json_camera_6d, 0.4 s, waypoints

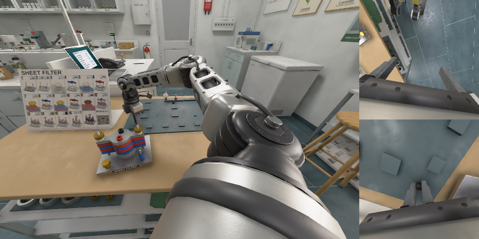R -219 14 626, 0 81 59, 66 44 -60, 15. L -429 98 -68, 0 81 59, -47 52 -71, 110. Base. Head -62 36. Camera 1210, 0 -81 -59
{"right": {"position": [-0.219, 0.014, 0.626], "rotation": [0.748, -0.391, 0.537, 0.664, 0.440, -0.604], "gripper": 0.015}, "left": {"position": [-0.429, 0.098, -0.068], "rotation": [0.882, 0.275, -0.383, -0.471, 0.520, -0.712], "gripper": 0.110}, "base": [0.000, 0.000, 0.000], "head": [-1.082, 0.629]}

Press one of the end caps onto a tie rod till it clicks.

{"right": {"position": [-0.241, -0.003, 0.521], "rotation": [0.359, -0.554, 0.751, 0.933, 0.210, -0.292], "gripper": 0.000}, "left": {"position": [-0.429, 0.098, -0.068], "rotation": [0.882, 0.275, -0.383, -0.471, 0.520, -0.712], "gripper": 0.110}, "base": [0.000, 0.000, 0.000], "head": [-1.082, 0.629]}
